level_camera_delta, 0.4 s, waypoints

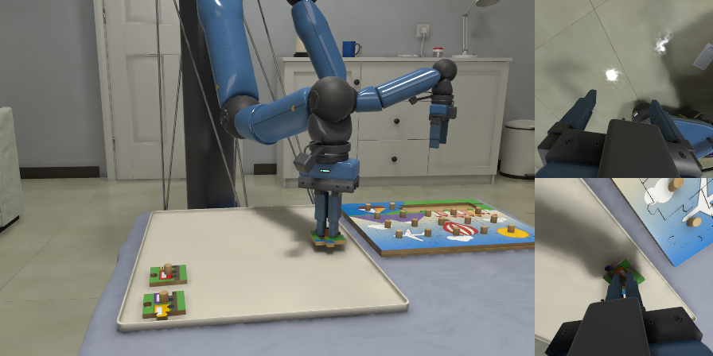R 106 282 792, 1 100 0, 92 -1 -39, 11. L 551 249 1519, 0 100 0, -53 0 -85, 94. Base. Camera 322, 0 24 97, 100 0 0

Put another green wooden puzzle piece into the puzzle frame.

R548479544501555500490 L500499500500500500500 B500500500
